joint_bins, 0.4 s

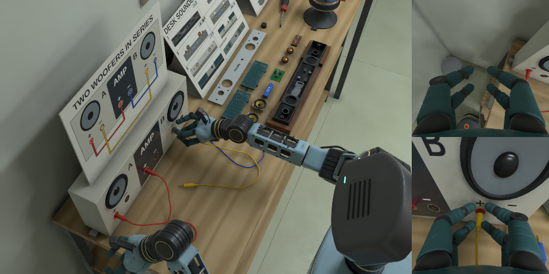R joints 15 29 -9 79 43 -27 75, 661 -340 76, 89 14 -43, 15 -99 0, 14, tips 19 -15 131, 19 15 131, -19 9 130, -19 -16 132. L joints 19 -7 -23 114 150 102 -56, 533 153 197, 61 28 -74, 42 -91 0, 22, tips 19 19 131, 19 -20 131, -19 -19 131, -19 19 131. Torso joints 729. Base. Camera 142 387 1266, 29 -50 -81, -87 -49 -1

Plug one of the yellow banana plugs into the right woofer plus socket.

128 128 128 128 128 128 128 46 128 126 128 128 130 128 128 134 129 128 125 129 128 128 128 128 128 128 128 50 128 128 128 128 128 128 128 128 128 128 128 128 128 128 128 128
